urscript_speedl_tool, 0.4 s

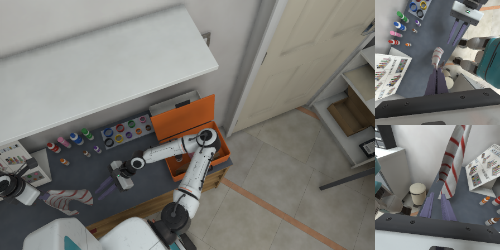R -394 1122 161, -72 51 -46, -54 1 84, 23. L -522 914 127, 0 100 0, 88 0 -48, 2. Base. Camera 1281, 0 91 40, 100 1 0

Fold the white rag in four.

speedl(in_tool([0.030, -0.012, 0.048, 0.00, 0.06, 0.00]), a=5) # right
rq_move(209) # right
speedl(in_tool([0.002, -0.003, 0.000, 0.00, 0.01, -0.52]), a=5) # left
rq_move(249) # left
set_base([0.000, 0.000, 0.000])
